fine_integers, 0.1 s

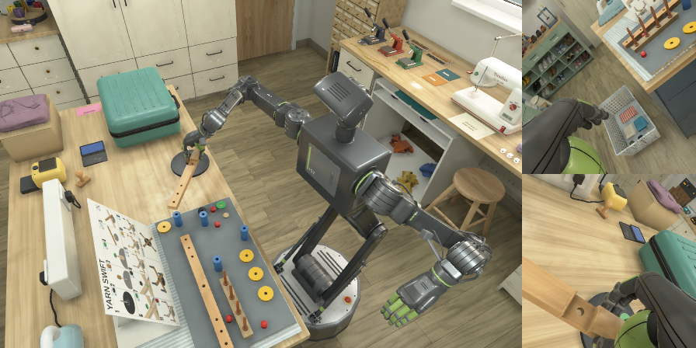R 392 -441 146, -1 0 -100, 69 -72 0, 27, tips 15 25 124, 24 68 125, 6 68 125, -10 43 56, -22 42 51. L 200 474 206, 0 1 -100, -98 17 0, 96, tips 15 12 123, 21 -106 124, 4 -106 125, -13 -107 122, -28 -104 102. Base. Camera 752 596 1150, -38 -58 -72, -83 55 0
39151,-44113,14551,29126,11771,-156,2717,1540,2548,12432,2441,6752,12536,647,6778,12516,-1047,4338,5566,-2197,4162,5114,19997,47372,20588,-20169,24051,82,9600,1507,1200,12308,2109,-10565,12424,400,-10619,12530,-1253,-10690,12154,-2813,-10437,10222,0,0,0

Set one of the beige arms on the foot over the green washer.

37283,-49364,14902,29589,10562,-166,1255,2103,7118,10055,2063,4344,11594,522,4433,11417,-1023,4288,5577,-2148,4138,5137,19979,47374,20598,-20178,24061,88,9600,1506,1200,12308,2109,-10564,12424,400,-10617,12530,-1253,-10691,12153,-2813,-10436,10223,-4,7,-3
